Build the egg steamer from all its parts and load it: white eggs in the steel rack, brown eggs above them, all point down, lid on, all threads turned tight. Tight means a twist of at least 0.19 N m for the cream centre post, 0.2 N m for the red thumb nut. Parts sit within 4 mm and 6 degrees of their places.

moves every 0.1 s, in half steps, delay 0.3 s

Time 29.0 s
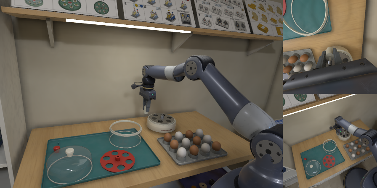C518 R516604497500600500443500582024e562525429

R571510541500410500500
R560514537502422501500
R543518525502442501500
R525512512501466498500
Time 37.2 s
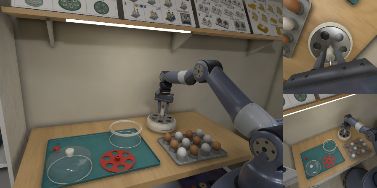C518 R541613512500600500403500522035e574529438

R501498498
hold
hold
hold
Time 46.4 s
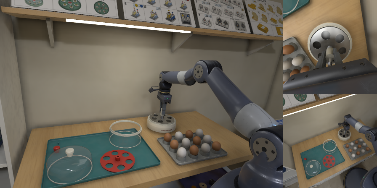C518 R541614512500600500482500598024e574530438

R502500497499608502500
R503500495500612500500
R503500495500610500500
R503500495499610502500
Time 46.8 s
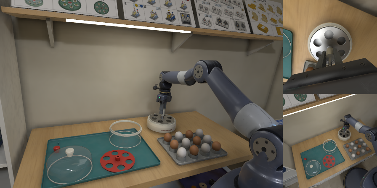C518 R541614512500600500562500579024e574530438

R503500495501610503500
R501500494502610501500
R501500494499612502500
R501500494499612502500
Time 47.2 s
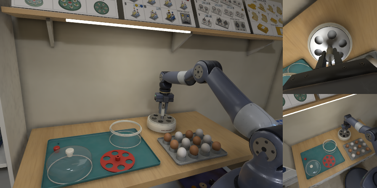C518 R541614513500600500600500507024e574530438

R501500494499610502500
R500500496499610502500
R499500495501612503500
R499500495501610503500
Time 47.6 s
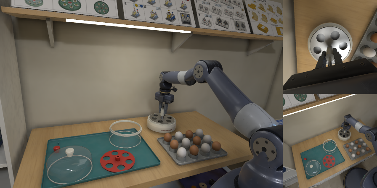C518 R541614512501600500572500431024e574530438

R499500495501610503500
R498500496501608503500
R498500496501610503500
R498500496501612503500
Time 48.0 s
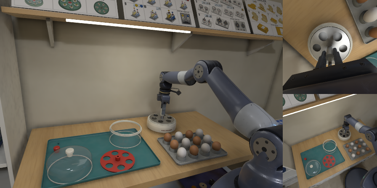C518 R542614512501600500497500400024e574530438

R499500497501588503500
R499500497502540501500
R499500497502512501511
hold
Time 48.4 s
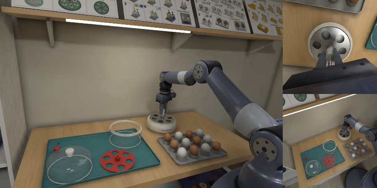C518 R541614512501600499425500433024e574530438

hold
R500496500
R500496500502472501500
R503498499500424500500
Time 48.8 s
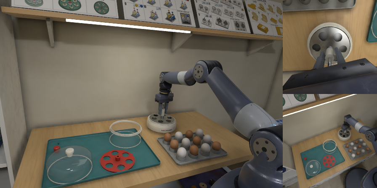C518 R541614512501600499419500442035e574530438

R503498499500392500500
R502498501500384500500
R501498498500380500500
R501500498500378500500
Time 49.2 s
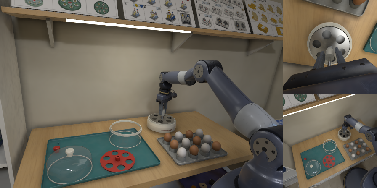C518 R541614512500600500445500416035e574529438

R501498498500382500500
R501498498500380500500
R501498498500380500500
R500498500500378500500
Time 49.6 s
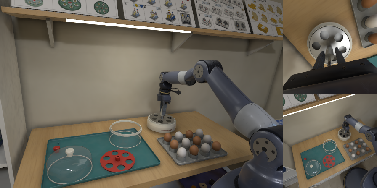C518 R541614512500600500531500405035e574530438

R500498500500380500500
R501500498500380500500
R501500498500382500500
R501498498500378500500
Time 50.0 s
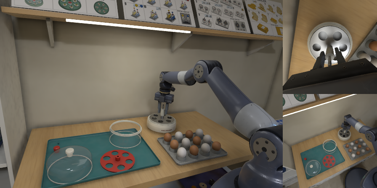C518 R541614512500600500594500465035e574530438

R501498498500378500500
R501498498502382501500
R501498498503382499500
R501498498501380498500
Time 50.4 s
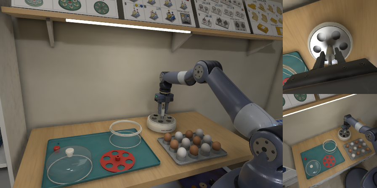C518 R541614512500600500585500552035e574530438

R501498498500380500500
R501498498500382500500
R502498497501382498500
R502500497501378498500
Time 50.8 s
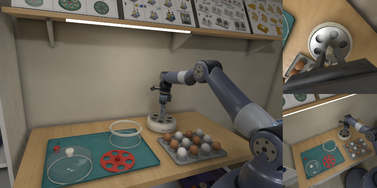C518 R541614512500600500512500599035e574530438

R501498498500382500500
R501498498500380500500
R501498498500380500500
R503498499500382500500
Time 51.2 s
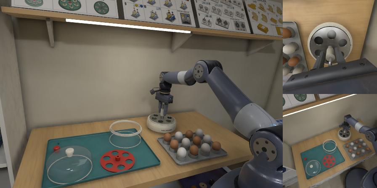C518 R541614512500600500430500571035e574530438

R503498499500408500500
R501500498500456500500
hold
R501498498
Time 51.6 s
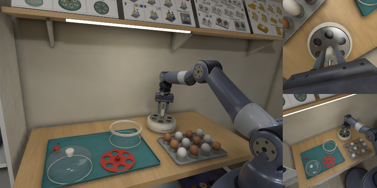C518 R541614512500600499400500492035e574530438

hold
hold
R501498498502500501465
hold
R501498498500500500500
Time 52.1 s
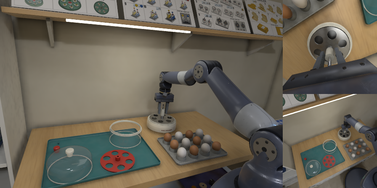C518 R541614512500600499402500481035e574530438

hold
R501498498500508500500
R501498498500546500500
R501498498500588500500
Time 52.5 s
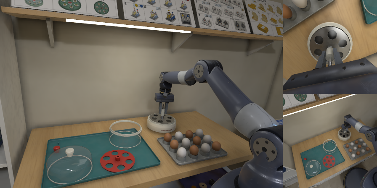C518 R541614512500600500402500481024e574529438

R501498498499608502500
R501498498499608502500
R501498498499610502500
R501498498499612502500
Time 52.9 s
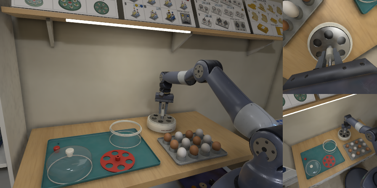C518 R541614512500600500401500516024e574529438

R501498498499610502500
R501498498501612503500
R501498498501612503500
R502498497501612503500
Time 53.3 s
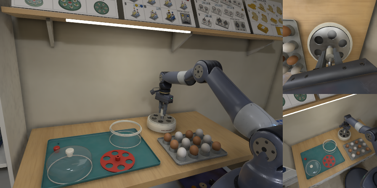C518 R541614512501600500444500583024e574530438

R502498497501610503500
R502498497501614503500
R502498497501612503500
R502498497501612503500
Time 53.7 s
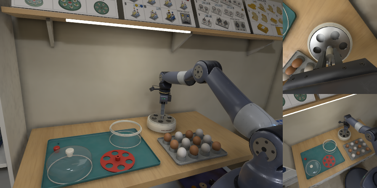C518 R541614512500600500524500597024e574530438

R503498495502610501500
R503498495500612500500
R503500495499612502500
R500498496502612501500
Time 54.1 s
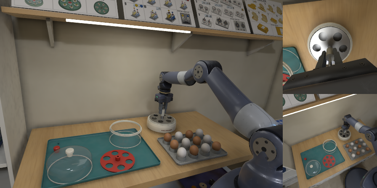C518 R541614513500600500588500547024e574530438

R500498496502612501500
R500498496501610503500
R500498496502612501500
R499498495502610501500
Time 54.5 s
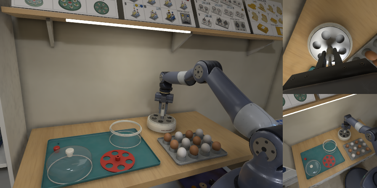C518 R541614513501600500594499466024e574530438

R499498495502610501500
R498498496502610501500
R498498496502612501500
R498498496502610501500
